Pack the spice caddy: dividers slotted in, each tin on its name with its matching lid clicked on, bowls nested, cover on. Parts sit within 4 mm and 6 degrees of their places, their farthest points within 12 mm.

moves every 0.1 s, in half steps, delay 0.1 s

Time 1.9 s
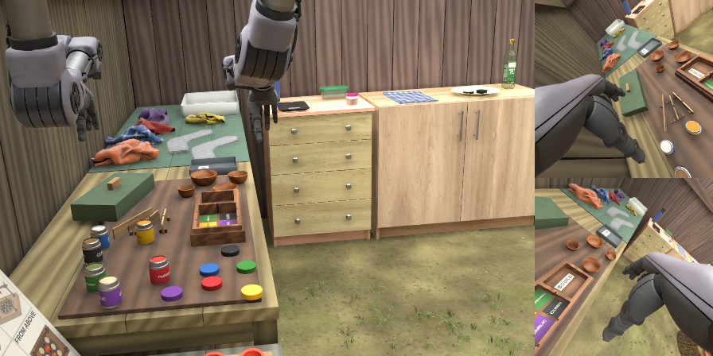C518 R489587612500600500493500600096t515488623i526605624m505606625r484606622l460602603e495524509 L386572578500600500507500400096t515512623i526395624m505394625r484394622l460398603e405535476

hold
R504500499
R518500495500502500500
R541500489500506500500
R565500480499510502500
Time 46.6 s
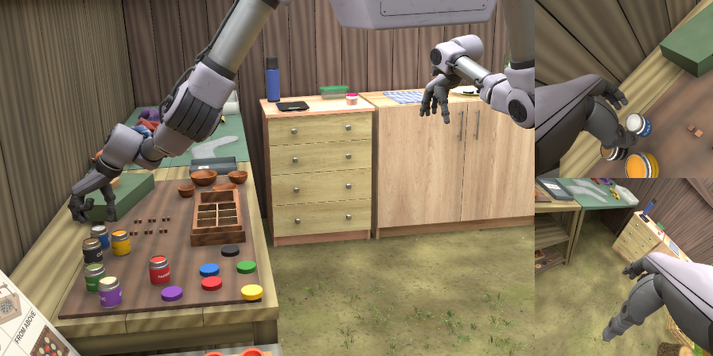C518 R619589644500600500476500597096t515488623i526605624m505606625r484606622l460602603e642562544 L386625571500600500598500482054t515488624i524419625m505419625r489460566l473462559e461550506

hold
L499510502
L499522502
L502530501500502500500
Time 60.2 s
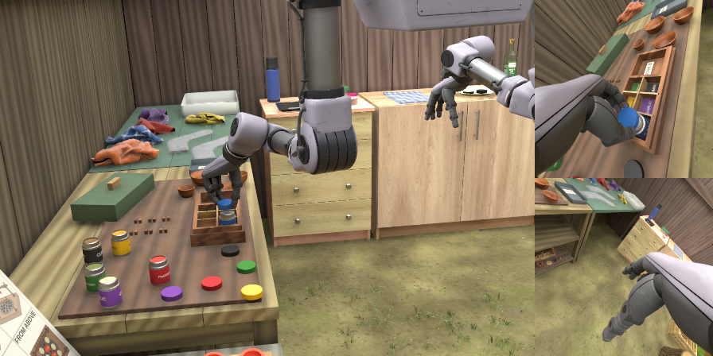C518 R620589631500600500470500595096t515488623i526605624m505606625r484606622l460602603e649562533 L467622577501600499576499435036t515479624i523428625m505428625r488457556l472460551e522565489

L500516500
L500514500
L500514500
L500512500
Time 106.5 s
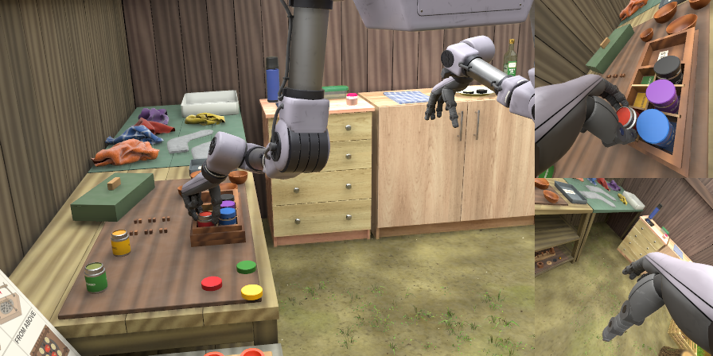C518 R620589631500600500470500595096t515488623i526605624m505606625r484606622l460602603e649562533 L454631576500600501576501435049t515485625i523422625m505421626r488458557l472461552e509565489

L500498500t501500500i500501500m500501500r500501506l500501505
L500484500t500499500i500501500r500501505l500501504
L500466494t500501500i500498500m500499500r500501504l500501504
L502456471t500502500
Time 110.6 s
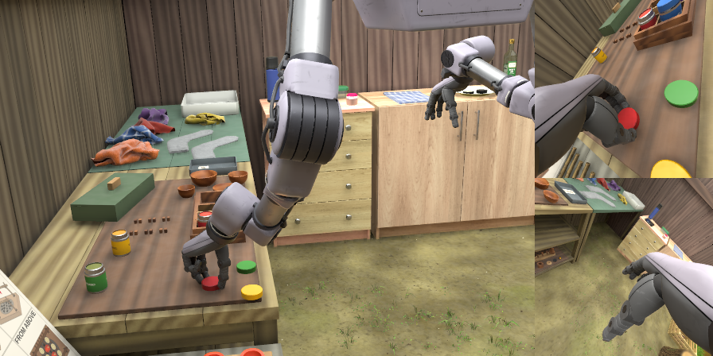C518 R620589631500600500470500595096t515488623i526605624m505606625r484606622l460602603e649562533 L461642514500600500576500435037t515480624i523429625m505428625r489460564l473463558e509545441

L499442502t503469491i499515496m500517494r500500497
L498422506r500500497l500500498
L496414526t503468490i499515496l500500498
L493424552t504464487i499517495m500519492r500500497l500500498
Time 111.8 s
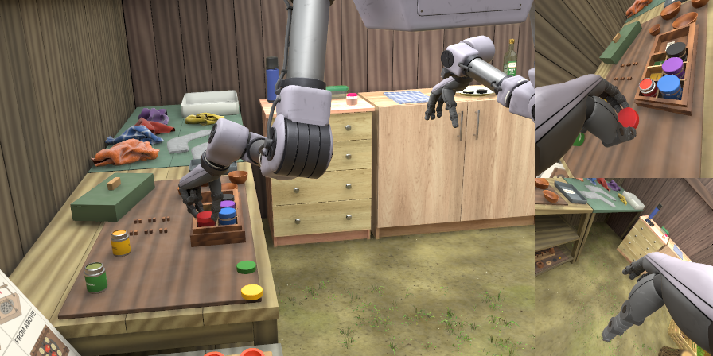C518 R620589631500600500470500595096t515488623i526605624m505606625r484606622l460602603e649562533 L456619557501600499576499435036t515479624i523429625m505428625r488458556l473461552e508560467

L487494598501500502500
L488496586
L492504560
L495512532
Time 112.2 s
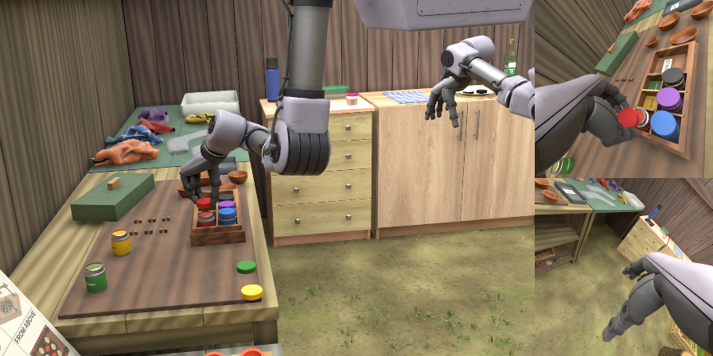C518 R620589631500600500470500595096t515488623i526605624m505606625r484606622l460602603e649562533 L454618575500600500576500435036t515479624i523429625m505428625r488457556l472460551e509564486

L499512510500502500500
L499506502
L500502500
hold
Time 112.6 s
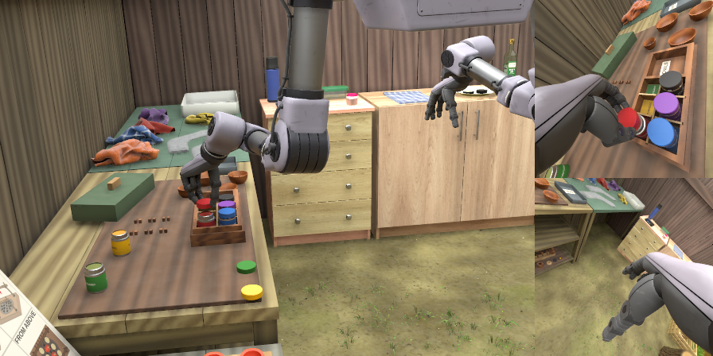C518 R620589631500600500470500595096t515488623i526605624m505606625r484606622l460602603e649562533 L454620576500600500575500434036t515479624i523429625m505428625r488457556l472460551e509565488

hold
L500508500
L500518500500498500500
L500522500
L500520500
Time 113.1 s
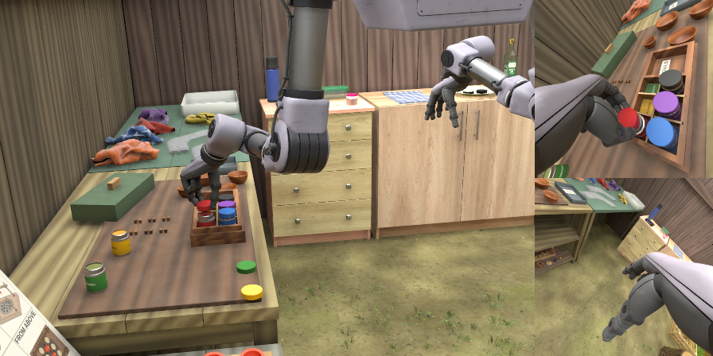C518 R620589631500600500470500595096t515488623i526605624m505606625r484606622l460602603e649562533 L454622576500600500576500435036t515479624i523429625m505428625r488457556l472460551e509565488

L499518502
L500514500
L500512500
L500514500
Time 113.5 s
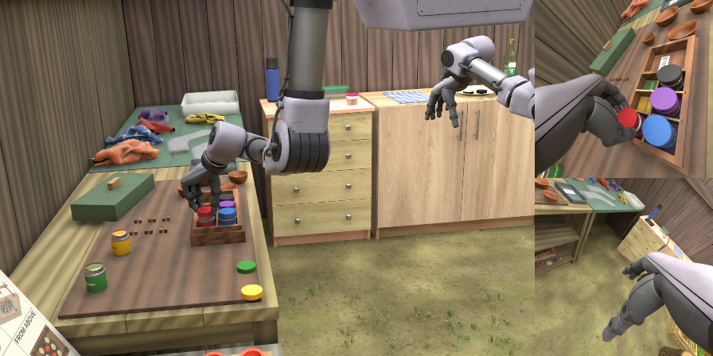C518 R620589631500600500470500595096t515488623i526605624m505606625r484606622l460602603e649562533 L454626577500600500576500435036t515479624i523429625m505428625r488457556l472460551e510565489

L500514500
L502512499
L504516495
L506522494
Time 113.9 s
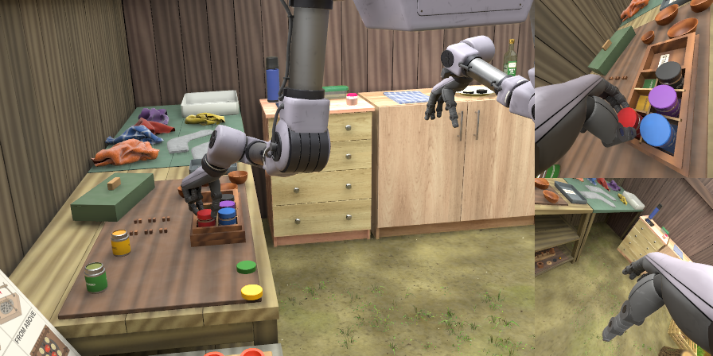C518 R620589631500600500470500595096t515488623i526605624m505606625r484606622l460602603e649562533 L454628577499600500576501435036t515479624i523429625m505429625r488457556l472460551e510565489

L507526492
L509528490
L509528490
hold
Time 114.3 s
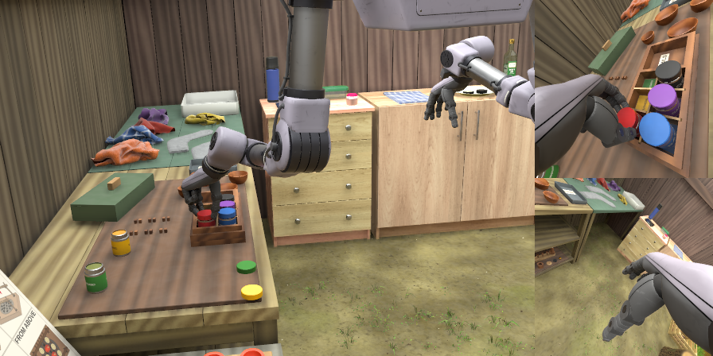C518 R620589631500600500470500595096t515488623i526605624m505606625r484606622l460602603e649562533 L454628577499600501576501435035t515480624i523430625m505429624r488457556l472460551e510565489

hold
L504512495499500498500
L501500498501500498500
L500496500
L499496502t503467489i499515496m500516494l500499500
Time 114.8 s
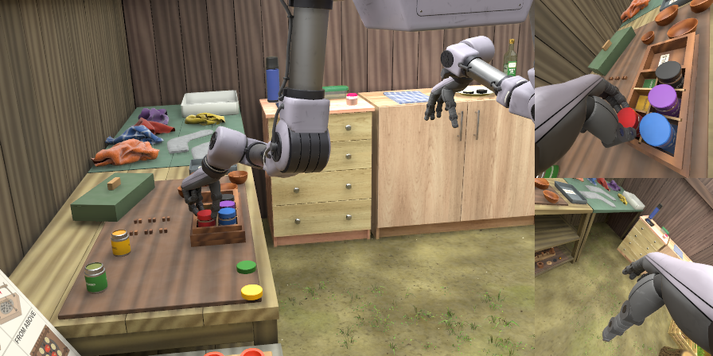C518 R620589631500600500470500595096t515488623i526605624m505606625r484606622l460602603e649562533 L454628577499600501576501435036t515480624i523430625m505429625r488457556l472460551e510565489

Lt501488498i500505499m500506498
L498500501t500501500i500500499m500501500l500501500
Li500499500m500500499l500501500
Lt500500499m500499500
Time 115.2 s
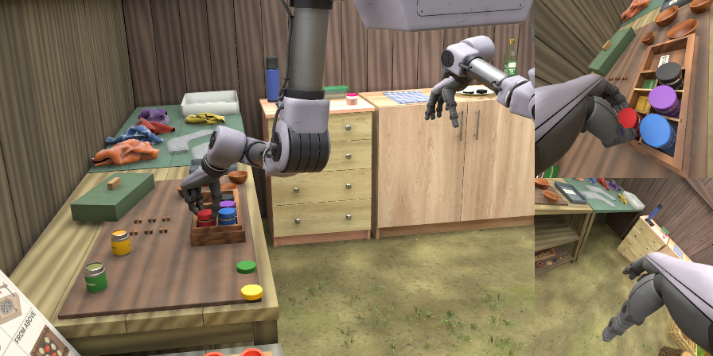C518 R620589631500600500470500595096t515488623i526605624m505606625r484606622l460602603e649562533 L454628577500600501576501435039t515483624i523429624m505428625r488457556l472460551e509565489

Lt500499500
L500498500t500502500i500497500m500497500
L500484500t500506500i501492500m500493500r500501503l500501502
L496470499t500503500i500495500m500496500r500501505l500501504
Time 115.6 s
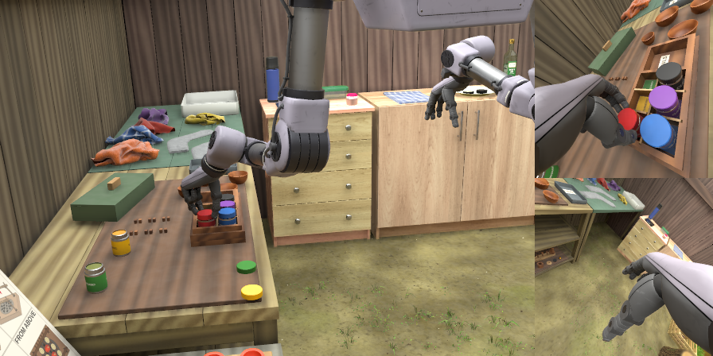C518 R620589631500600500470500595096t515488623i526605624m505606625r484606622l460602603e649562533 L454626577499600501576501435046t515485624i523425625m505424625r488458556l473461551e509565489

L470466489t500503500i501494500m500495500r500502506l500501505
L439468480i500495500m500496500r500501506l500501505
L414480472i500497500r500501505l500501504
L404496471l500500503
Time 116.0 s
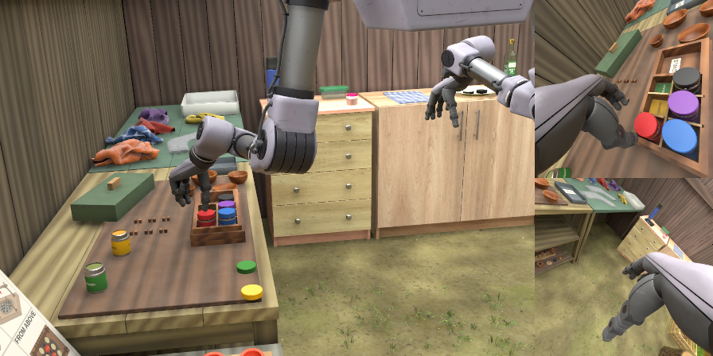C518 R620589631500600500470500595096t515488623i526605624m505606625r484606622l460602603e649562533 L442620573499600501576501435055t515488624i524418625m505419625r489460564l473463558e498562485

L400504470r500500502
L399504467r500500501
L397502467
L401504468
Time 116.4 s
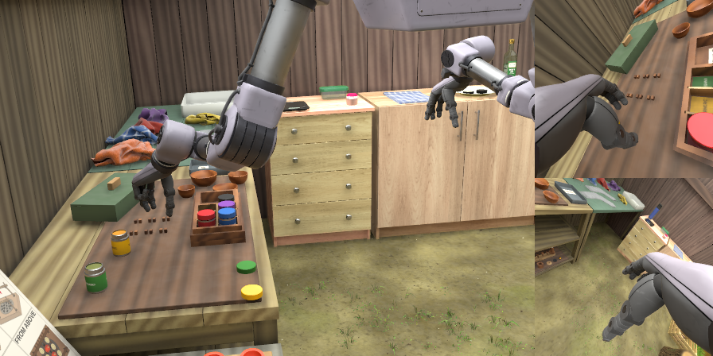C518 R620589631500600500470500595096t515488623i526605624m505606625r484606622l460602603e649562533 L421621567500600501576501435055t515488624i524418625m505418625r489460566l473462559e482556482

L401504468498500499500
L410508473
L439516481
L471524491
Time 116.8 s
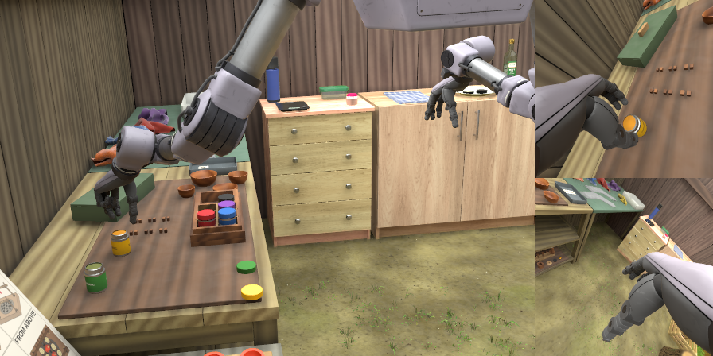C518 R620589631500600500470500595096t515488623i526605624m505606625r484606622l460602603e649562533 L403622562501600500576500435055t515488624i524418625m505418625r489460566l473462559e473551485

L493518496
L498508499
hold
hold
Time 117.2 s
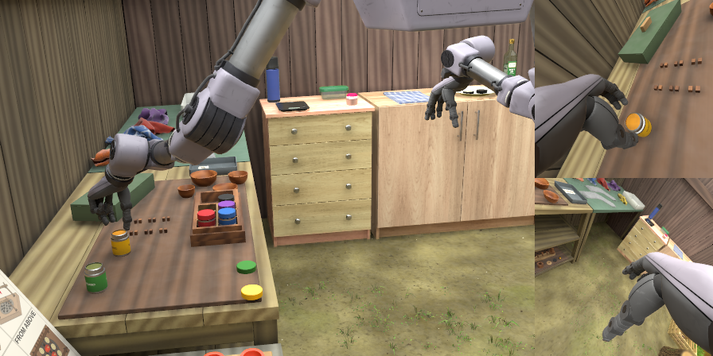C518 R620589631500600500470500595096t515488623i526605624m505606625r484606622l460602603e649562533 L401625561500600500576500435055t515488624i524418625m505418625r489460566l473462559e472551488

L502500501
hold
L500502500
L500510500
L502520501
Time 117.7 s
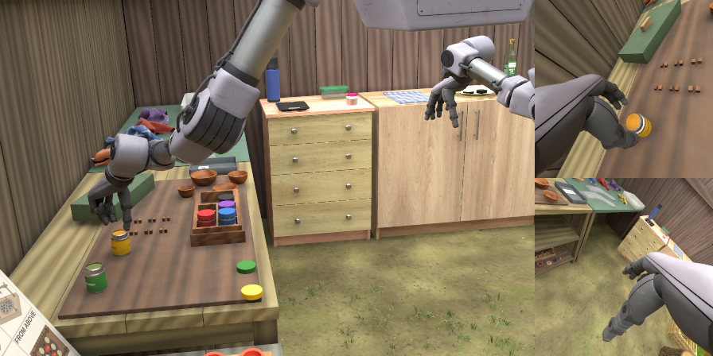C518 R620589631500600500470500595096t515488623i526605624m505606625r484606622l460602603e649562533 L401626561500600500576500435055t515488624i524418625m505418625r489460566l473462559e472551488

L502528501
L502532501
L500530500
L499524502t500498500i500502500m500501500
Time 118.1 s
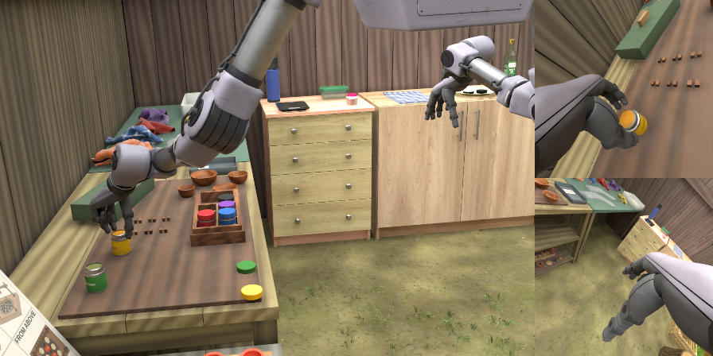C518 R620589631500600500470500595096t515488623i526605624m505606625r484606622l460602603e649562533 L402632561500600500576500435055t515488624i524418625m505418625r489460566l473462559e474553493

L500516500t500494500i499505500m500505500
L500508500t500491500i499508500m500508500
Lt500489500i499510500m500510500
Lt500489500i499511500m500511500
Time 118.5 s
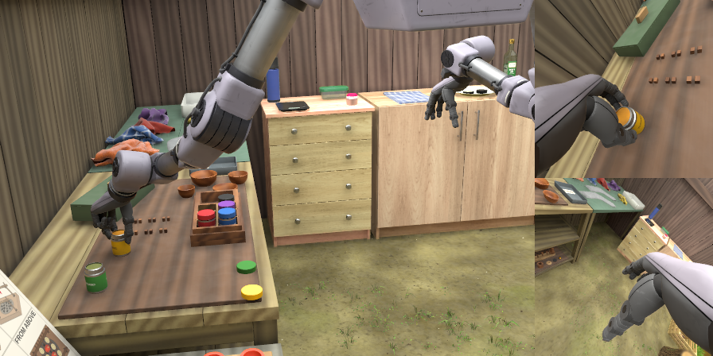C518 R620589631500600500470500595096t515488623i526605624m505606625r484606622l460602603e649562533 L402635561500600500576500435040t515481624i523426625m505426625r489460566l473462559e474553495

Lt501494499i500502500m500502499
Lt503477494i499509498m500508497r500500498l500500498
Lt505462485i499516495m500515493r500500497
Lt504460484i498520494m500518493l500500497
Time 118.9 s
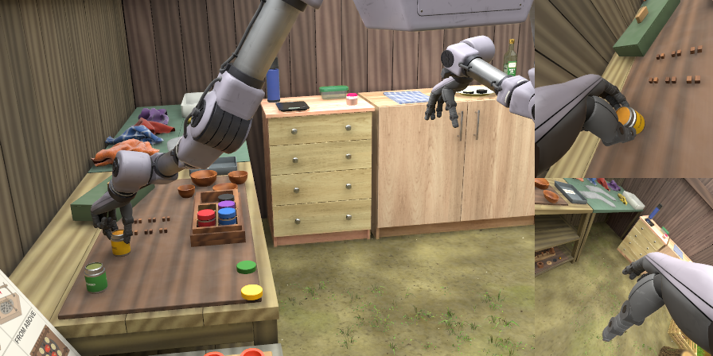C518 R620589631500600500470500595096t515488623i526605624m505606625r484606622l460602603e649562533 L402635561500600500576500435036t515477624i523427625m505427625r489460564l473462558e474553495

L500496500t504459483i498524493m500522492r500500497
L500484500t504461484r500500497l500500498
L499468502t505460483l500500498
L499440502r500500497l500500498
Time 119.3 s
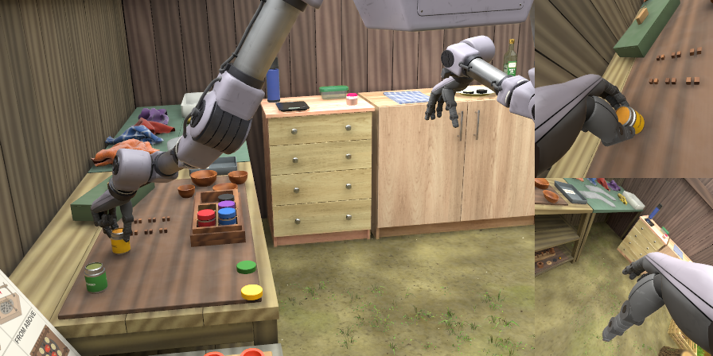C518 R620589631500600500470500595096t515488623i526605624m505606625r484606622l460602603e649562533 L402632561500600500576500435035t514477624i523428625m505427625r489460561l473462555e474553492

L505418504
L523414513t505461484i498522494m500521492r500499497l500499498
L546426528500500500500
L569456542t505462485i498521494m500520493r500499498l500499498
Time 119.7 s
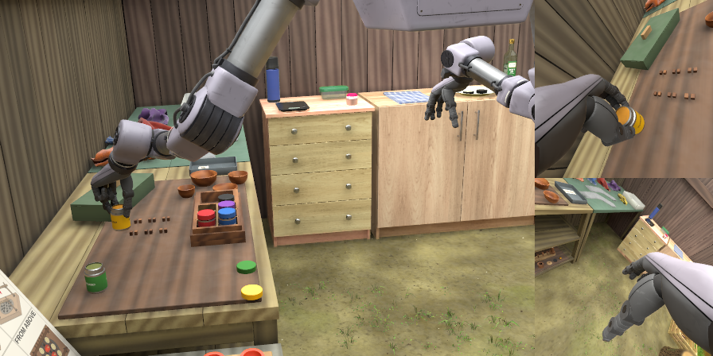C518 R620589631500600500470500595096t515488623i526605624m505606625r484606622l460602603e649562533 L407615564499600500576501435035t514477624i523427625m505427625r488459557l473461553e471550482

L582482548
L587496551t505463486m500519493r500499499l500499499
L588500554t505464486r500498499l500499499
L586500553i498520494
